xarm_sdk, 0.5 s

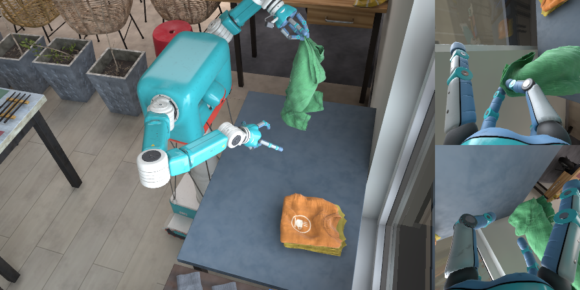R 395 -145 230, 29 71 -65, 29 58 76, 56, tips 0 -34 123, 96 0 108, 0 35 123, -96 0 108. L 477 70 540, 79 -23 -56, -56 -64 -52, 0, tips 0 5 121, 85 0 118, 0 -7 125, -77 0 122. Base. Camera 791 -1125 1369, -35 57 -74, 91 41 -12
right.set_servo_cartesian([395.3, -145.4, 230.3, 130.4, -2.1, 156.2])
right.set_gripper_position(375)
right.move_thumb(0.0, -34.3, 123.3)
right.move_index(96.0, 0.0, 108.5)
right.move_middle(0.0, 34.7, 123.2)
right.move_ring(-96.4, 0.0, 108.3)
left.set_servo_cartesian([477.1, 69.5, 539.9, -137.0, -39.8, -71.8])
left.set_gripper_position(0)
left.move_thumb(0.0, 5.1, 121.3)
left.move_index(84.6, 0.0, 117.8)
left.move_middle(0.0, -6.8, 125.3)
left.move_ring(-76.5, 0.0, 121.8)
base.move(0.0, 0.0, 0.0)

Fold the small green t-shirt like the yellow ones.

right.set_servo_cartesian([394.6, -144.6, 230.3, 130.0, -2.0, 156.7])
right.move_thumb(0.0, -34.3, 123.2)
right.move_index(95.8, 0.0, 108.6)
right.move_middle(0.0, 34.8, 123.1)
right.move_ring(-96.4, 0.0, 108.2)
left.set_servo_cartesian([476.2, 68.6, 543.2, -136.6, -39.9, -72.0])
left.move_thumb(0.0, -22.0, 97.6)
left.move_index(85.1, 0.0, 117.4)
left.move_middle(0.0, 35.9, 76.9)
left.move_ring(-76.2, 0.0, 122.0)
